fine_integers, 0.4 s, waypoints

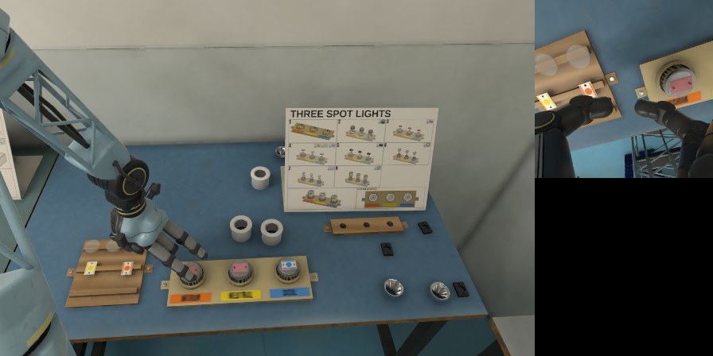R 496 30 89, 0 0 -100, -38 -93 0, 26, tips 0 -26 157, 30 125 157, 0 24 160, -30 125 157. Base. Camera -16 -194 873, 69 -7 -72, -8 -100 2
49553,3009,8853,30792,-6055,16,2575,0,-2554,15733,3034,12502,15658,0,2351,15961,-3034,12472,15702,0,0,0

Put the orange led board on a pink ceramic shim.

50113,9987,4853,31345,-2191,-15,2562,0,-2480,15737,3034,12576,15651,0,2315,15953,-3034,12423,15732,27,1,-5
